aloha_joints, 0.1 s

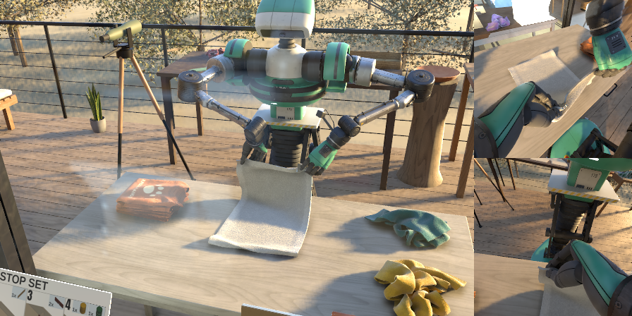R joints 90 22 -104 92 113 -99 -87, 339 -88 953, 4 -44 -90, -96 22 -16, 0, tips 16 40 124, 22 50 126, 3 48 126, -13 47 122, -27 47 109. L joints 46 83 -66 130 89 -39 35, 330 146 954, -37 -49 -79, -92 33 22, 0, tips 19 -46 123, 22 -56 127, 3 -45 124, -12 -47 122, -27 -47 109. Torso joints 324. Base. Camera 1795 398 1733, -84 -30 -45, -32 95 -4
[0.807, 1.443, -1.155, 2.274, 1.549, -0.684, 0.604, 0.00, 0.019, -0.046, 0.123, 0.022, -0.056, 0.127, 0.003, -0.045, 0.124, -0.012, -0.047, 0.122, -0.027, -0.047, 0.109, 1.563, 0.381, -1.807, 1.609, 1.973, -1.737, -1.517, 0.00, 0.016, 0.040, 0.124, 0.022, 0.050, 0.126, 0.003, 0.048, 0.126, -0.013, 0.047, 0.122, -0.027, 0.047, 0.109, 0.324, 0.000, 0.000, 0.000]

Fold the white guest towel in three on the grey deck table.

[0.850, 1.489, -1.106, 2.328, 1.601, -0.725, 0.622, 0.00, 0.021, -0.079, 0.101, 0.018, -0.025, 0.113, 0.006, -0.036, 0.119, -0.012, -0.047, 0.122, -0.027, -0.048, 0.109, 1.615, 0.403, -1.769, 1.658, 2.009, -1.774, -1.475, 0.00, 0.021, 0.078, 0.101, 0.018, 0.027, 0.114, 0.005, 0.036, 0.119, -0.013, 0.047, 0.122, -0.027, 0.047, 0.108, 0.299, 0.000, 0.000, 0.000]
